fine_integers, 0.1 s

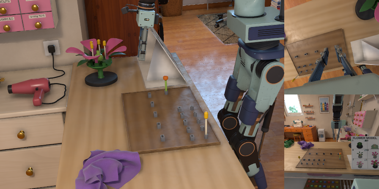R 539 203 999, 16 0 -99, 0 -100 0, 28. Base. Camera 650 1708 1527, -6 -90 -42, -99 10 -7
53883,20287,99947,31276,82,2535,2755,0,0,0

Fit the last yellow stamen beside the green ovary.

50976,25965,99147,31305,85,2456,2755,-11,-7,-1
